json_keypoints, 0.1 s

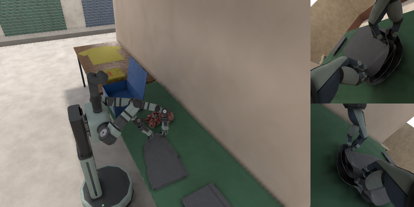R 433 -94 53, 13 0 -99, 63 -77 8, 2, tips 16 33 103, 20 47 106, 4 48 105, -10 43 102. L 559 -95 50, -9 2 -100, 22 97 0, 0, tips 15 -42 101, 25 -48 106, 3 -46 105, -11 -41 102. Base. Camera -33 -1233 1330, 33 73 -59, 92 -40 2
{"right": {"points": [417.3, -94.3, 171.9, 426.4, -85.6, 52.1, 440.0, -102.3, 53.9], "thumb": [15.7, 33.2, 103.4], "index": [20.3, 46.8, 105.6], "middle": [3.8, 48.0, 104.5], "ring": [-10.5, 43.3, 102.2]}, "left": {"points": [569.9, -97.0, 169.9, 561.5, -84.8, 50.4, 557.0, -104.3, 50.4], "thumb": [15.3, -42.5, 101.1], "index": [25.0, -48.3, 106.1], "middle": [3.4, -46.0, 104.9], "ring": [-10.6, -40.8, 102.1]}, "base": [0.0, 0.0, 0.000]}

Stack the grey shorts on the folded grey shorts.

{"right": {"points": [415.7, -95.2, 172.3, 425.9, -85.7, 52.7, 439.0, -100.8, 54.3], "thumb": [16.3, 59.1, 90.1], "index": [16.1, 29.4, 97.3], "middle": [4.0, 41.1, 101.3], "ring": [-10.3, 42.4, 101.8]}, "left": {"points": [571.8, -94.0, 165.8, 563.2, -82.9, 46.2, 558.9, -102.4, 46.4], "thumb": [12.3, -30.5, 104.1], "index": [18.0, -48.3, 105.1], "middle": [3.4, -49.0, 104.9], "ring": [-10.6, -49.8, 102.1]}, "base": [0.0, -0.1, 0.000]}
